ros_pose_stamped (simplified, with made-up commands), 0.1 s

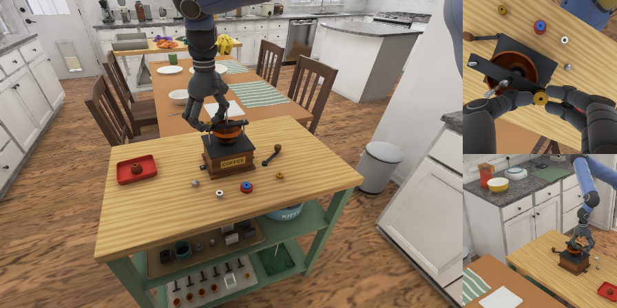R 746 41 173, -1 0 -100, -65 76 0, 19, tips 0 -23 159, 15 18 159, -15 20 160. Base. Head -3 38. Camera 142 -7 527, 79 -3 -62, -4 -100 0
pose: {position: {x: 0.7457, y: 0.0409, z: 0.1731}, orientation: {x: 0.346, y: -0.938, z: -0.001, w: 0.003}}
gripper: {position: 0.0191}
thumb: {thumb_x: 0.0000, thumb_y: -0.0226, thumb_z: 0.1587}
index: {index_x: 0.0152, index_y: 0.0184, index_z: 0.1593}
middle: {middle_x: -0.0152, middle_y: 0.0197, middle_z: 0.1600}
base: {forward: 0.0000, left: 0.0000, turn_left: 0.000}
head: {pan: -0.044, tilt: 0.660}

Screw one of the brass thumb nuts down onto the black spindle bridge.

pose: {position: {x: 0.7458, y: 0.0409, z: 0.1731}, orientation: {x: 0.472, y: -0.882, z: -0.001, w: 0.003}}
gripper: {position: 0.0194}
thumb: {thumb_x: 0.0000, thumb_y: -0.0219, thumb_z: 0.1585}
index: {index_x: 0.0152, index_y: 0.0181, index_z: 0.1592}
middle: {middle_x: -0.0152, middle_y: 0.0203, middle_z: 0.1600}
head: {pan: -0.041, tilt: 0.661}
